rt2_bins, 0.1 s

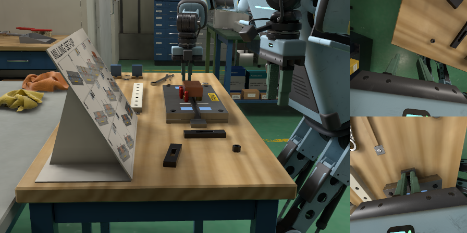R 319 -313 48, -1 0 -100, -99 15 1, 11. L 301 404 162, 0 0 -100, 0 -100 0, 44. Base. Camera 688 1178 375, -20 -93 -30, -98 21 2

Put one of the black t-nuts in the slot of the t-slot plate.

0 128 127 127 128 128 128 255 128 128 128 128 128 128 152 128 128 128
